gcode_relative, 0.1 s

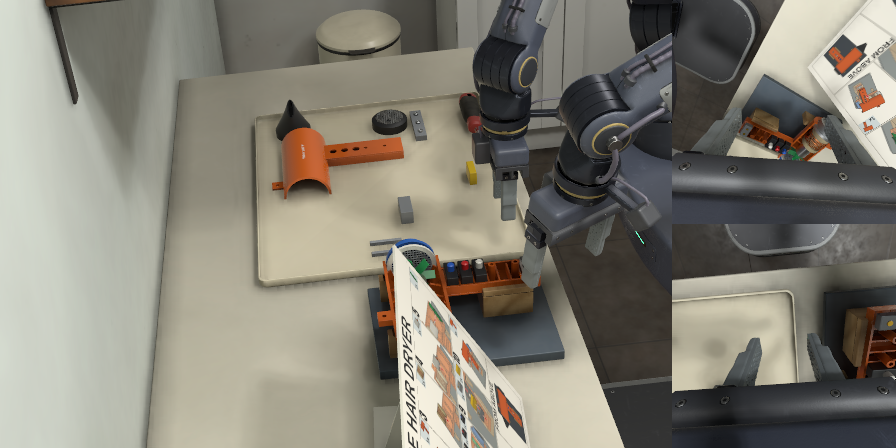R 357 -23 859, 1 1 -100, 0 100 1, 49. L 344 278 977, 9 -18 -98, 88 47 0, 90. Base. Camera 617 1322 1810, -1 -81 -58, -99 7 -9

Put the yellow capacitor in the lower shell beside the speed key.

T1 G91 G1 X1.6 Y-22.8 Z-4.5 A-0.2 B0.2 C0.1 S48.8
